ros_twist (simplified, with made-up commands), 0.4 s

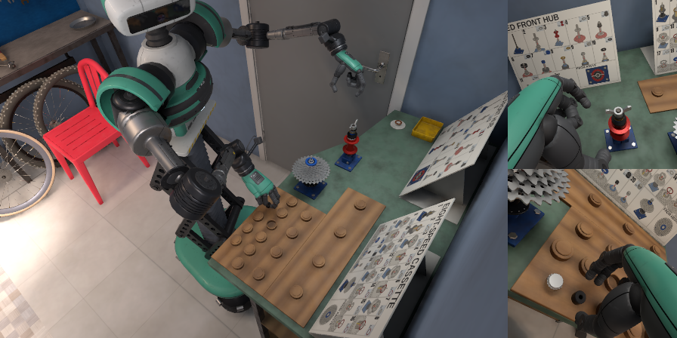R 315 -126 47, 3 -1 -100, 91 -42 3, 44, tips 14 17 124, 24 76 125, 6 77 125, -10 40 66, -21 39 60. L 525 214 271, -8 -42 -90, -98 19 -1, 40, tips 15 -9 117, 15 -85 118, 6 -43 75, -9 -40 66, -21 -39 60. Base. Camera 567 -792 995, -26 62 -74, 95 28 -10

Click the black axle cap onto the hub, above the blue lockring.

right_twist: {linear: {x: 0.007, y: 0.005, z: -0.043}, angular: {x: 0.00, y: 0.00, z: 0.00}}
right_gripper: {position: 0.044}
right_thumb: {thumb_x: 0.000, thumb_y: 0.000, thumb_z: 0.000}
right_index: {index_x: 0.000, index_y: 0.000, index_z: 0.000}
right_middle: {middle_x: 0.000, middle_y: 0.000, middle_z: 0.000}
right_ring: {ring_x: 0.000, ring_y: 0.000, ring_z: 0.000}
right_little: {little_x: 0.000, little_y: 0.000, little_z: 0.000}
left_twist: {linear: {x: 0.000, y: 0.000, z: 0.000}, angular: {x: 0.00, y: 0.00, z: 0.00}}
left_gripper: {position: 0.040}
left_thumb: {thumb_x: 0.000, thumb_y: 0.000, thumb_z: 0.000}
left_index: {index_x: 0.000, index_y: 0.000, index_z: 0.000}
left_middle: {middle_x: 0.000, middle_y: 0.000, middle_z: 0.000}
left_ring: {ring_x: 0.000, ring_y: 0.000, ring_z: 0.000}
left_little: {little_x: 0.000, little_y: 0.000, little_z: 0.000}
cmd_vel: {linear: {x: 0.000, y: 0.000}, angular: {z: 0.000}}
